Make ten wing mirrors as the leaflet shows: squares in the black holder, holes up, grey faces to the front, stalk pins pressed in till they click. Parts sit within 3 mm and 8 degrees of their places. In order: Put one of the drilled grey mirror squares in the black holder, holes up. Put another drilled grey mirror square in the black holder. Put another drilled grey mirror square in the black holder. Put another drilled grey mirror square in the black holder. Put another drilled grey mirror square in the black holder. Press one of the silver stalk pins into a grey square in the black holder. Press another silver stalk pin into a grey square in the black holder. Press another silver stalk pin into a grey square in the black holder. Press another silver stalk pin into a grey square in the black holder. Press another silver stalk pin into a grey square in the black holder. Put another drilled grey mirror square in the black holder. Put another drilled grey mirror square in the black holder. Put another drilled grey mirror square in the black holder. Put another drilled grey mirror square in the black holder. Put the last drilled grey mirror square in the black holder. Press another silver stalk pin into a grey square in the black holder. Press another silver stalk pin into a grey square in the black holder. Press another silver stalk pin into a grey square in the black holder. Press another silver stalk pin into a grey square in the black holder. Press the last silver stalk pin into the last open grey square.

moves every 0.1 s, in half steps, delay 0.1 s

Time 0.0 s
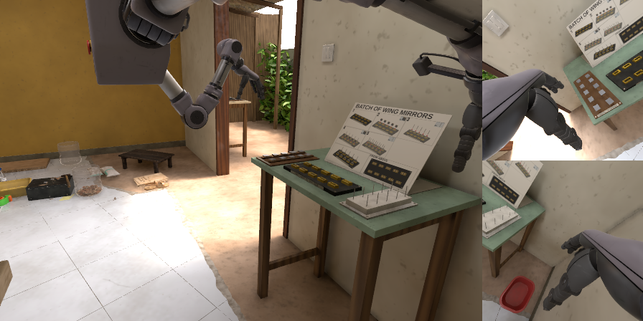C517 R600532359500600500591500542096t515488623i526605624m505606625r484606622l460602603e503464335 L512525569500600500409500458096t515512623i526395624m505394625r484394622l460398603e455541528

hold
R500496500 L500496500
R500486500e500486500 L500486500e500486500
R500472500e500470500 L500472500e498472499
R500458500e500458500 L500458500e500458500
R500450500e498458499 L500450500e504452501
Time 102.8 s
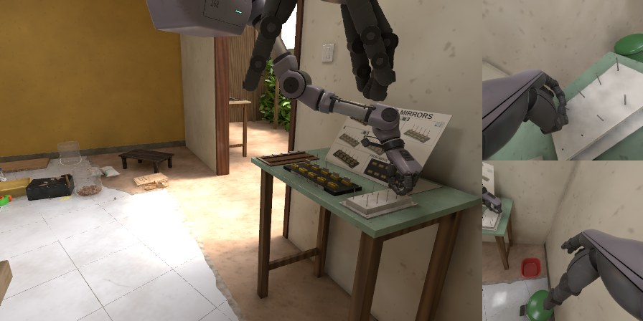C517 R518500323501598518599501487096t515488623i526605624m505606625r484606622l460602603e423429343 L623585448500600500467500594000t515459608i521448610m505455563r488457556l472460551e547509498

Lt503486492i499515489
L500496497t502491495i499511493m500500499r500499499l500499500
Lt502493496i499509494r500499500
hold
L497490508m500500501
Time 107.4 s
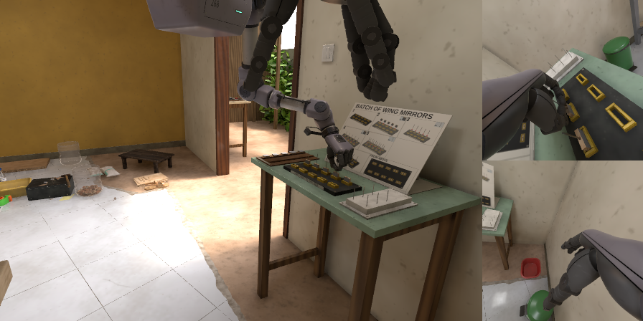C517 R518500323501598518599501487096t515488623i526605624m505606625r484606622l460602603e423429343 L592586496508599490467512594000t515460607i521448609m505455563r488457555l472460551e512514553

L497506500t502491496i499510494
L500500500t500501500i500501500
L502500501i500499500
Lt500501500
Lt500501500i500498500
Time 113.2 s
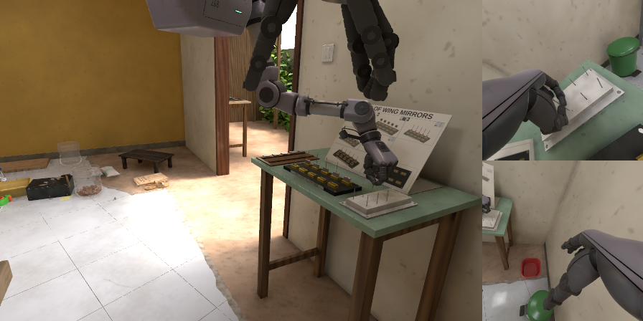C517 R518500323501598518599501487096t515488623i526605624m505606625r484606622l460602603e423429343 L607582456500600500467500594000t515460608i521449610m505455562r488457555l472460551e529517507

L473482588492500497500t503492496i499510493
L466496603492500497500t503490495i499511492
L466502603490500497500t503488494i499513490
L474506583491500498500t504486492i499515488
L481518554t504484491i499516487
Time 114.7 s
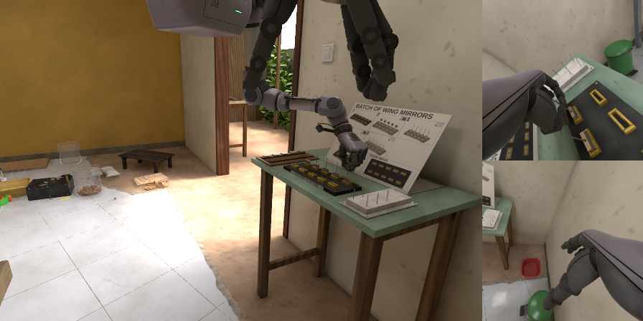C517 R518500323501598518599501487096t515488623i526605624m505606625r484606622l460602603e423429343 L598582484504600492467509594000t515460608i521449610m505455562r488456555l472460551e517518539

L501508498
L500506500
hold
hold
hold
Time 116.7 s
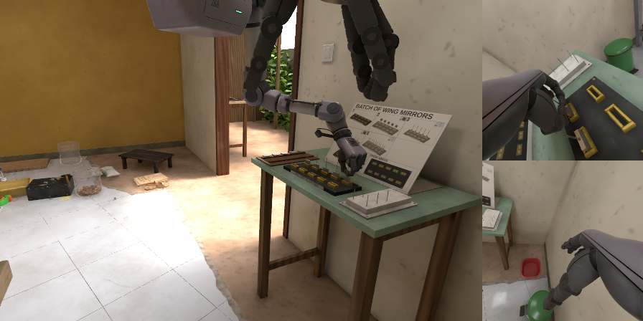C517 R518500323501598518599501487096t515488623i526605624m505606625r484606622l460602603e423429343 L598586483505600492467509594000t515460607i521449609m505455562r488456555l472460551e517518538

L496506502t502491496i499510494
L500500500t500501500i500501500
Li500499500
Lt500501500
L500500500t500501500i500498500
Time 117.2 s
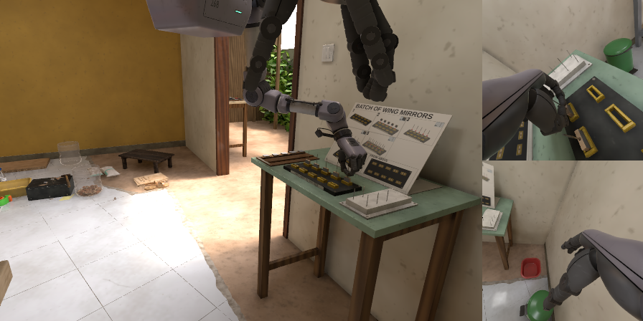C517 R518500323501598518599501487096t515488623i526605624m505606625r484606622l460602603e423429343 L598586484504600492467509594000t515462607i521447609m505455562r488456555l472460551e518518538

Lt500501500
Lt500505500i500495500
Lt500504500i500496500
Li500495500m500501505r500502504l500501503
Lm500502507r500503506l501502505
Lt500501501m500502508r500503506l501502506
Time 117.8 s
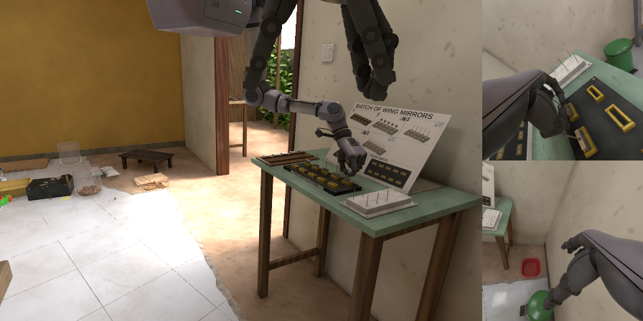C517 R518500323501598518599501487096t515488623i526605624m505606625r484606622l460602603e423429343 L598586484504600492467509594002t515466607i522442609m505456565r488458558l472461552e518518538

L500496500i500499501m500500506r500501506l500501505
L500480500m500499504r500500505l500500504
L500460500m500499503r500500503
L502438501l500500501
L502426501r500500501
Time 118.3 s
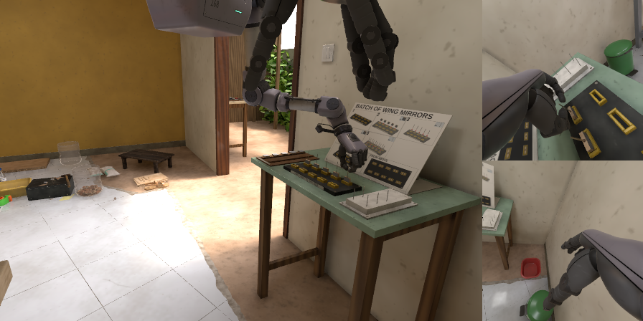C517 R518500323501598518599501487096t515488623i526605624m505606625r484606622l460602603e423429343 L598580483504600492467509594003t515467608i522440610m505457574r489460565l473462559e517518539

L500436500
L498458499
L500480500
hold
hold
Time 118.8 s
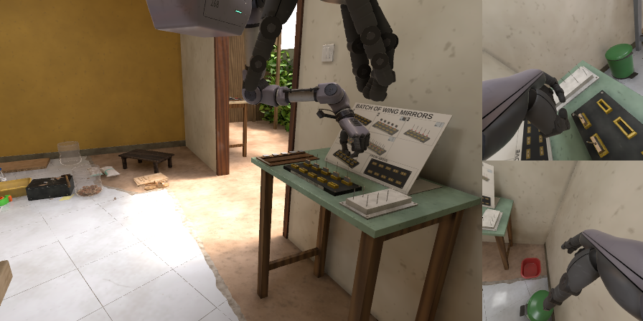C517 R518500323501598518599501487096t515488623i526605624m505606625r484606622l460602603e423429343 L598568484504600492467509594003t515467609i522440610m505456574r489460566l473462559e517517543

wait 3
Lt500501501i500498502
Lt500507507i501489510
Lt500521515i502473516
Lt500534514i503463512
Lt501533508i503469504
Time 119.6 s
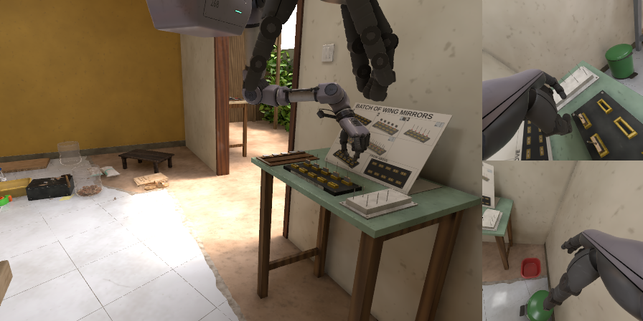C517 R518500323501598518599501487096t515488623i526605624m505606625r484606622l460602603e423429343 L598568484504600492467509594037t515487623i524413626m505456574r489460566l473462559e517517543

Lt501524501
Lt501512498i501494498
Lt500506498
hold
B499500500
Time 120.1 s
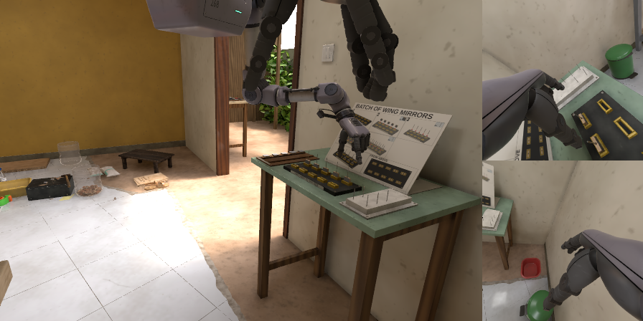C517 R518500323501598518599501487096t515488623i526605624m505606625r484606622l460602603e423429343 L598568484504600492467509594069t515512623i525399626m505456574r489460566l473462559e517517543

B494502496
B485506488
B474511479
B463516471
B454520465
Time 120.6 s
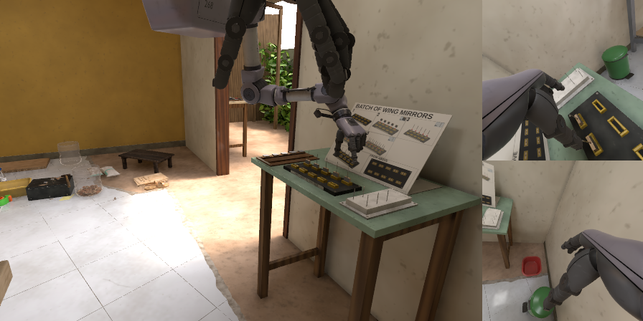C517 R507500327502598518599501483096t515488623i526605624m505606625r484606622l460602603e415429349 L593568484504600492471509595069t515512623i525400626m505456574r489460566l473462559e515517547

B447523459
B441526454
B438528452
B439528453
B441526454
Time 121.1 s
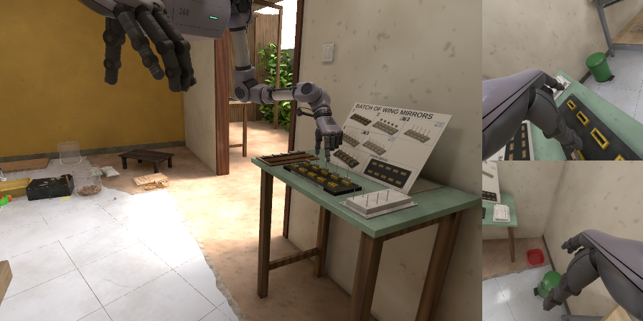C517 R460500353505598517594501466096t515488623i526605624m505606625r484606622l460602603e371429393 L573568493502600491488509599069t515512623i525400626m505456574r489460566l473462559e507517569

B446524457
B451522461
B461517469
B469513476
B481507486
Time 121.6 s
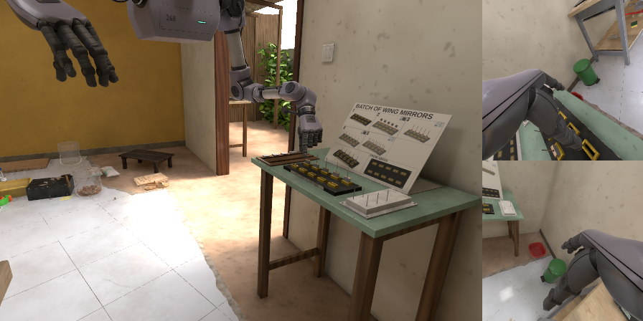C517 R432500376507598517589501455096t515488623i526605624m505606625r484606622l460602603e350429423 L560568501501600491500509600069t515512623i525400626m505456574r489460566l473462559e504517583

L501498496
hold
hold
hold
hold
